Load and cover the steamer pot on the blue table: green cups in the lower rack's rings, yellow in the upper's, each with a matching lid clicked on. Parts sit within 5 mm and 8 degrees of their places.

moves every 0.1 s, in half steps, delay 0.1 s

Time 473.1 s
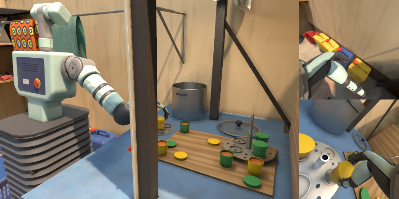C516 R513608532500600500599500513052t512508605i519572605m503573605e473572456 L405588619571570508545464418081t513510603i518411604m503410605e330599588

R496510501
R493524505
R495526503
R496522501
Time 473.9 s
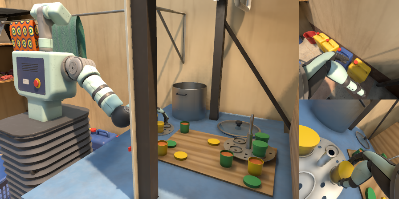C516 R513615533500600500599500513052t512508605i519572605m503573605e471575457 L405588619571570508545464418081t513510603i518411604m503410605e330599588

hold
Rt503532493i498479497m500488499
Rt501511499i499493500m500496500
R498494500t500499500i500501500m500501500
Rt500499500m500501500
R498494500t500499500i500502500m500502500
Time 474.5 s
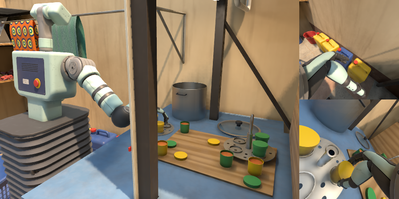C516 R513615533500600500599500513054t512507604i519573605m503573605e471575457 L405588619571570508545464418081t513510603i518411604m503410605e330599588

R498490498t500499500i500502500m500502500
R500472492t500495500i500505500m500506500
R503458478t501488499i500512500m500510500
R514464448500504500500t501486499i499511500m500513500
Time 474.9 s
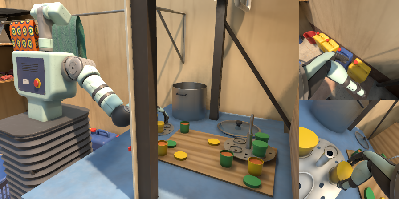C516 R513612532500600500599500513060t512504604i519576605m503576605e471574456 L405588619571570508545464418081t513510603i518411604m503410605e330599588

R522476419500506500500t501488499i499509499
R525486405500506500500
R528492404500506500500
R527494406500506500500
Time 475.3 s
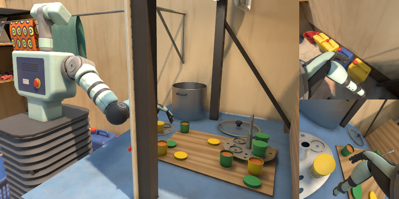C516 R517607516500600500600500510081t513490603i518588605m503589605e466566444 L405588619571569508544464418081t513510603i518411604m503410605e330599588

R527496406498506500500
R528498404498506500500
R526498403500506498500
R526496403500506498500
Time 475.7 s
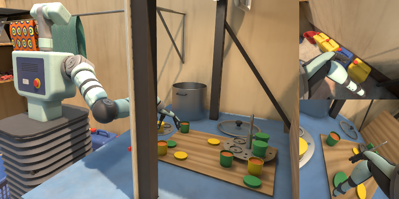C516 R524607496499600500600501505081t513489603i518588605m503589605e457560433 L405588619571570508545464418081t513510603i518411604m503410605e330599588

R528496404498506500500
R528498404498506500500
R525498409498506498500
R519496426498506498500
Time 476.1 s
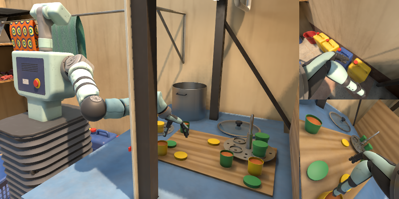C516 R531607474499600501600501501081t513489603i518588605m503589605e450555427 L405588619571570508545464418081t513510603i518411604m503410605e330599588

R513496450
R506496475500502500500
hold
hold
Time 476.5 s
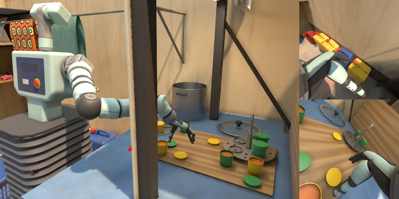C516 R534607463500600500600500498081t513489603i518588605m503589605e447553425 L405588619571570508545464418081t513510603i518411604m503410605e330599588

hold
hold
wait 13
R498522500t500509501i500496500m500496500
R498546500t500510501i500495500m500495500
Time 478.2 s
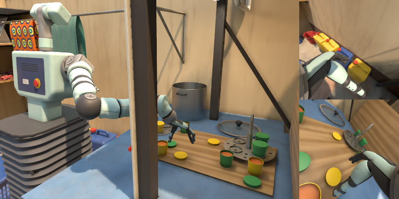C516 R534607463500600500600500498081t513489603i518588605m503589605e447553425 L405588619571570508545464418081t513510603i518411604m503410605e330599588

R498556502i500496500m500495500
R498558500t499507500i500500499m500495500
R498546500t499507500m500495500
R498530502t500507500i500503498m500495500
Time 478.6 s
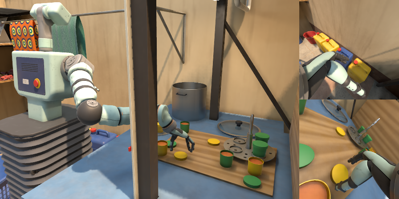C516 R534619462499600500600501498070t513499604i518579607m503584605e447560428 L405588619571570508545464418081t513510603i518411604m503410605e330599588

R496516501t500507500i500508498m500495500
R498506500t500506500m500495500
R498502498t500506500m500495500
Rt500505500m500495500
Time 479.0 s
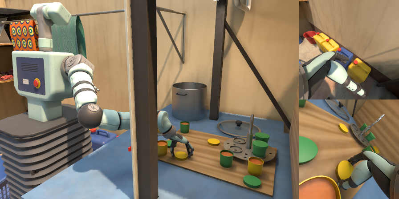C516 R534625463500600500600500498061t513507604i518584606m503578605e446563430 L405588619571570508545464418081t513510603i518411604m503410605e330599588

Rt500503500i500499500m500499500
Rt500510500i500493502m500497500
R498492502t501518498i500489503m500494500
R496472501500502500500t501519497i500489502m500493499
R496448501500506500500i500491501m501489499
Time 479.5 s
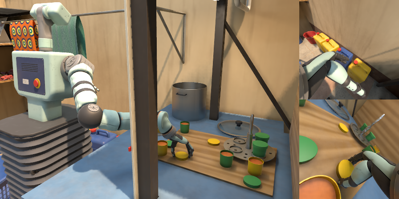C516 R534625463500600500600500498055t513512604i518582607m503578605e446563430 L405588619571570508545464418081t513510603i518411604m503410605e330599588

R489426504500514498500t500516497i499491501m501488499
R480414508500520500500i499492501
R464414512500522500500
R450426520500522500500
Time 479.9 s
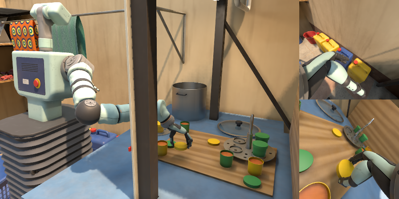C516 R532610464500600500599500489053t513512604i518579607m503577605e445557427 L405588619571570508545464418081t513510603i518411604m503410605e330599588

R432458528500522500500
R423490532500522500500
R437510525500518502500
R460516516500512502500
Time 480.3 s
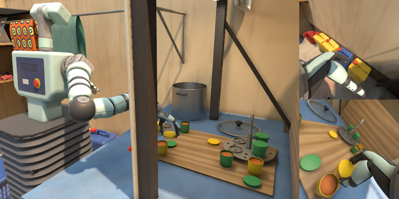C516 R518601469501600500596499472053t513512604i518579607m503577605e440555424 L405588619571570508545464418081t513510603i518411604m503410605e330599588

R482512508
R493502505
hold
hold
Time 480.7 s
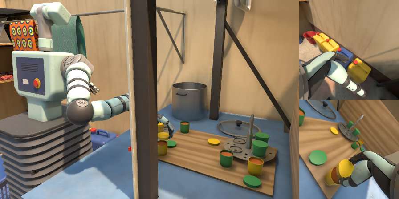C516 R513604471500600500594500467053t513512604i518579607m503577605e439558425 L405588619571570508545464418081t513510603i518411604m503410605e330599588

R492498500t500521496i500490501m501488499
R487502501t501533490i499481501m501483498
R489516502t502536488i499479500m501482497
R493528503t502537487i499477499m501480497
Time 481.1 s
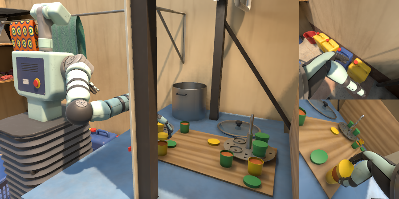C516 R512604472500600500594500467053t513513604i518578607m503577605e438558425 L405588619571570508545464418081t513510603i518411604m503410605e330599588

R496530501t503537487
R498526500
R498518500e500504502
R498512500
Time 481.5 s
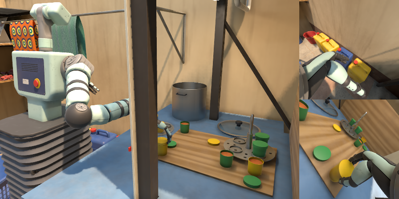C516 R512611472500600500594500467052t512513604i518577607m503577605e437561426 L405588619571570508545464418081t513510603i518411604m503410605e330599588

R498512500
R498512500
R496514499
R498518500
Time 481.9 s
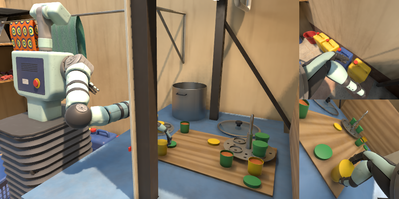C516 R512614472501600500594499467052t512513604i518578607m503577605e437562426 L405588619572569508544464418081t513510603i518411604m503410605e330599588

R498518500t504537486m500482497
hold
hold
hold
R500490500
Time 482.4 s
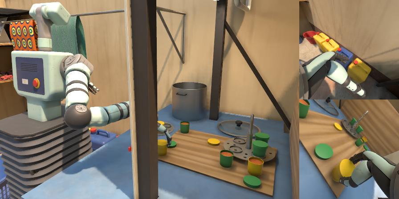C516 R511614472501600500595499467051t512514604i518579606m502578605e437563427 L405588619572569508544464418081t513510603i518411604m503410605e330599588

R500464502502494502500
R502438517502482502500
R499424533500470500500
R497428551500466500500
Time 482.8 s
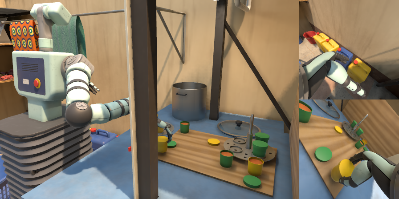C516 R512608474499600500596501473052t512514604i518579606m502578605e438558425 L405588619571570508545464418081t513510603i518411604m503410605e330599588

R498442565500466500500
R497458575500464500500
R495468579500464500500
R490476582502464500500
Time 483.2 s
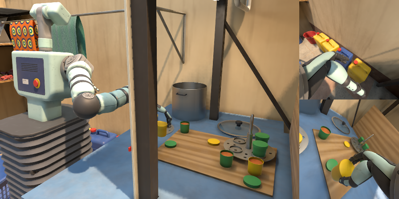C516 R512596487500600500600500500052t512514604i518579606m502578605e447551425 L405588619571570508545464418081t513510603i518411604m503410605e330599588

R485484585502464500500
R481490584500466498500
R479494583502466498500
R475496583502464500500
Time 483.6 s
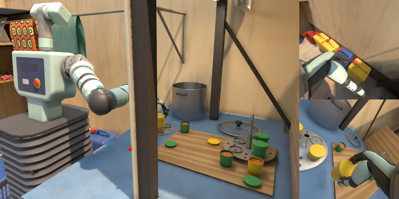C516 R509593505500600499597500526052t512514604i518579606m502578605e459550430 L405588619571570508545464418081t513510603i518411604m503410605e330599588

R471498582502464500500
R467502581502464500500
R466508578502466500500
R463514574502466500500
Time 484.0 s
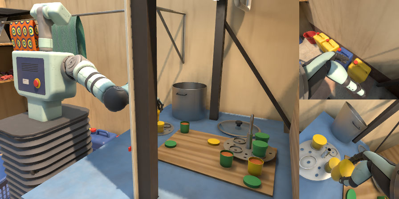C516 R504593524500600499586500551052t512514604i518579606m502578605e470549438 L405588619571570508545464418081t513510603i518411604m503410605e330599588

R461522571502464500500
R463536565502464500500
R467546554502466500500
R476544534502472500500
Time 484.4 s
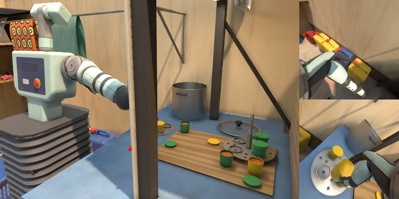C516 R496599539500600499569500572052t512514604i518579606m502578605e478553448 L405588619571570508545464418081t513510603i518411604m503410605e330599588

R486534515502482500500
R492518506502490500500
hold
hold
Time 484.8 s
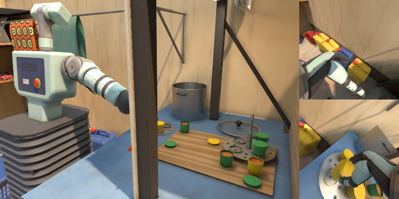C516 R493607544500600500558500582052t512514604i518579606m502578605e478558451 L405588619571570508545464418081t513510603i518411604m503410605e330599588

hold
R495498495
R492502490t502537487
R494512492
R495522497
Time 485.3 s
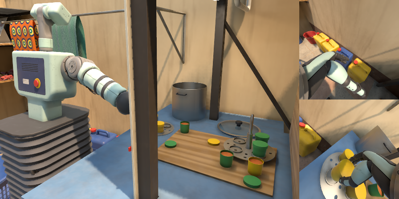C516 R493608543500600500557500582052t512514604i518579606m502578605e477558450 L405588619571570508545464418081t513510603i518411604m503410605e330599588

R496526499
R498522500
R498514500
R496508499
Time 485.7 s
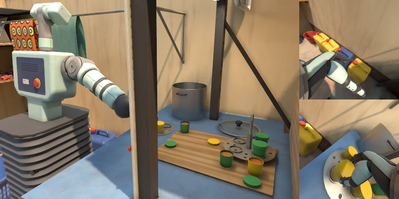C516 R493614543500600500557500582052t511514604i518578606m502578605e475562450 L405588619571570508545464418081t513510603i518411604m503410605e330599588

R498502498
R498500498
hold
hold
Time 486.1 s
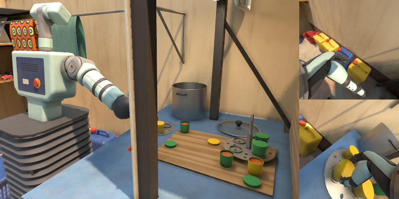C516 R492615543500600501557499582052t510514604i518578606m502578605e475563450 L405588619571569508545464418081t513510603i518411604m503410605e330599588

Rt504529492i499482501m501486499
R498498500t501510499i500494501m500495500
Rt500499500i500501500m500501500
R498496498t500499500i500501500
Rt500499500i500502500m500502500
R498490498500502502500t500499500i500502500m500502500
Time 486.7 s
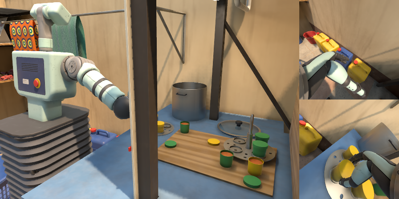C516 R492615543500600500557500582056t510511604i518580606m502579605e475562450 L405588619571570508545464418081t513510603i518411604m503410605e330599588

R498468498500504502500t500495499i500505499m500506500
R504446491500510500500t501484499i500506498m501510500
R520444464500522500500t502479499
R537454435498532500500t502482499i500504499m501505500
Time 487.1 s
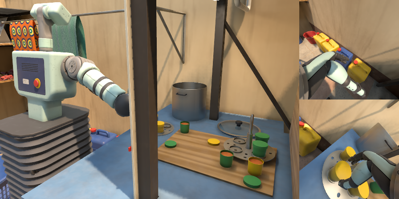C516 R493609542499600500561500579066t511506604i518585606m502585605e476559449 L405588619571570508545464418081t513510603i518411604m503410605e330599588

R548472416498538500500t501491499
R553490409500538498500
R556498406500538498500
R556498406498540500500
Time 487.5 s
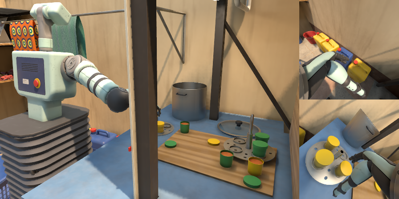C516 R503603526499600501579500561081t512489603i518589604m503590605e469551438 L405588619571569508544464418081t513510603i518411604m503410605e330599588

R556498408498540500500t501500500
R556498408498538498500
R554502406498538498500
R551506409498538500500
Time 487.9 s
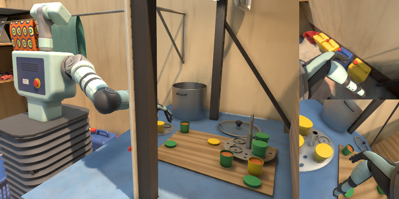C516 R516603506499600501593500536081t513489603i518589604m503590605e460550431 L405588619571570508545464418081t513510603i518411604m503410605e330599588

R538514433498530500500
R524520458498522500500
R511512478
R502502492498504498500
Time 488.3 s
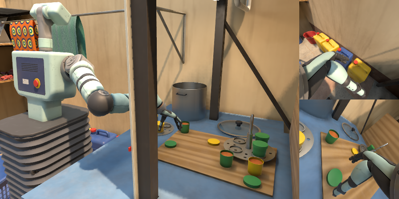C516 R525606491499600501599501514081t513489603i518589604m503590605e456551429 L405588619571570508545464418081t513510603i518411604m503410605e330599588

hold
hold
hold
hold
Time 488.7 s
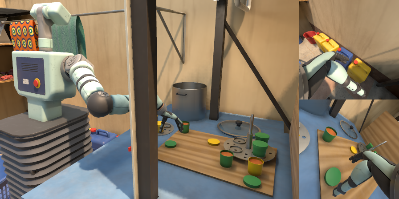C516 R525607490500600500599500512081t513489603i518589604m503590605e456552429 L405588619571570508545464418081t513510603i518411604m503410605e330599588

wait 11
R496520499t500508502i499497501m500496501
R496546501t500510501i499495501m500494500
R498556502
R498556500t500505500i500495500m500495500
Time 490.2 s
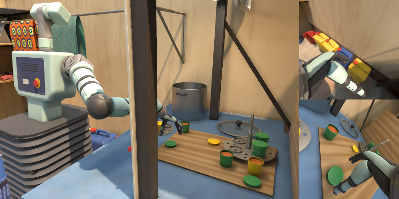C516 R525613490500600500599500512079t513495604i518586605m503587605e455555430 L405588619571570508545464418081t513510603i518411604m503410605e330599588

R496544499t499505500i500496500m500494500
R496530499t499506500i500496500m500494500
R498518500t500506500i500495500m500495500
R498508500t500506500m500495500
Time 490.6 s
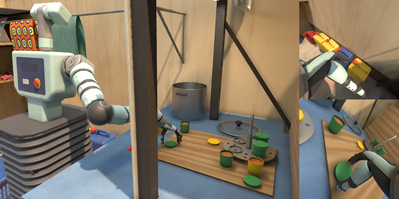C516 R525623490500600500599500512066t513502604i517580605m504580605e454562433 L405588619571570508545464418081t513510603i518411604m503410605e330599588

Rt500506500i500496500m500495500
Rt500505500i500496500m500495500
Rt500499500i500495500m500498500
Rt500504500i500498500
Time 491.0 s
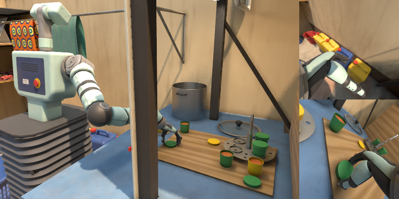C516 R525625490500600500599500513056t513507604i517576605m504575605e454563433 L405588619571570508545464418081t513510603i518411604m503410605e330599588

R498492500t500512500i500494501m500497500
R500472502t501521498i500491500m500495500
R502448509t501521498i500488500m500494500
R516436528m500492499
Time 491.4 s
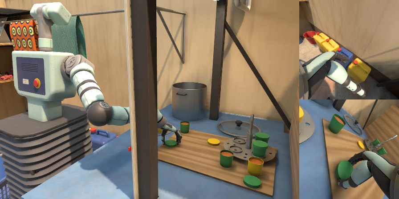C516 R525622491500600500599500512054t513508605i518575606m503575605e454562433 L405588619571570508545464418081t513510603i518411604m503410605e330599588

R531436552500502500500t501519497i500487499
R540446568
R545456574500502500500i499487500
R546466578
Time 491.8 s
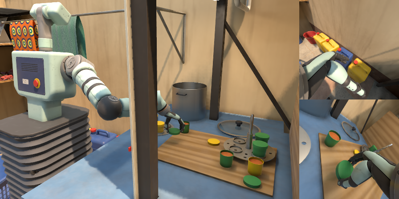C516 R531610501500600500599500512053t513509605i518575605m503575605e465558438 L405588619571570508545464418081t513510603i518411604m503410605e330599588

R548472580500502498500
R548478580500502498500
R546484578
R537490562500502498500
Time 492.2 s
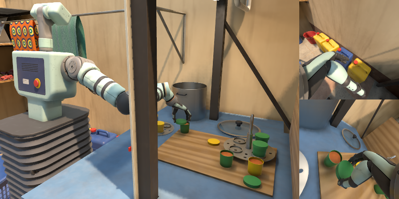C516 R543605518499600500600501510053t513509604i517575606m503575605e479558453 L405588619571570508545464418081t513510603i518411604m503410605e330599588

R523492542
R510494521
R501496506
hold
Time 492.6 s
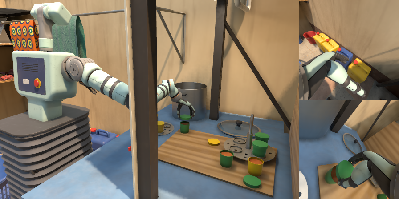C516 R549604528500600499600500509053t513509604i517575606m503575605e485559463 L405588619571570508545464418081t513510603i518411604m503410605e330599588

hold
R496516499t501524496i500485499m501491499
R494532499502500500500t503536490i499476497m501486498
R496532499t503538489i499474497m501485498
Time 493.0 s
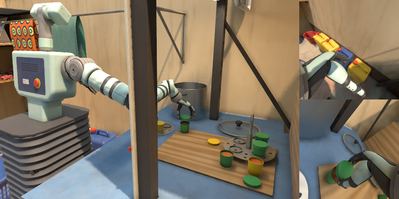C516 R549605528500600500600500509053t513509604i518575606m503575605e485561463 L405588619571570508545464418081t513510603i518411604m503410605e330599588

R496528499t503540487i499473495m500484497
R496520499
R498514500
R498512500
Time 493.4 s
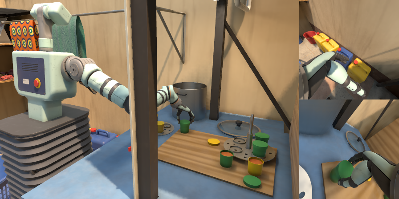C516 R549612528500600501600500509052t513510605i518574605m503574605e483564464 L405588619571570508545464418081t513510603i518411604m503410605e330599588

R496512499
R496516499
R498520498
R498520498
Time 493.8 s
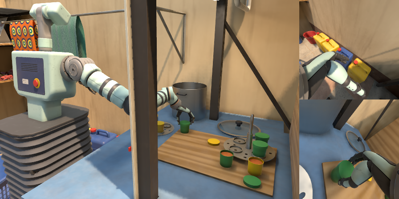C516 R549614529501600501600499509052t512510604i517574605m503574605e483565464 L405588619572569508544464418081t513510603i518411604m503410605e330599588

hold
hold
R499492496
R500468490
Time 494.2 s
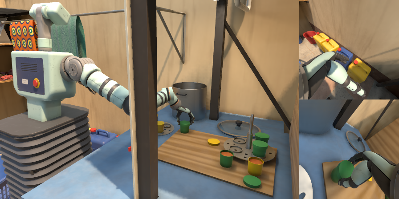C516 R549614529501600501600499509052t512510604i517574605m503574604e483565465 L405588619572569508544464418081t513510603i518411604m503410605e330599588

R513446468500498500500
R523436442
R529446425500498500500
R533462417500496500500
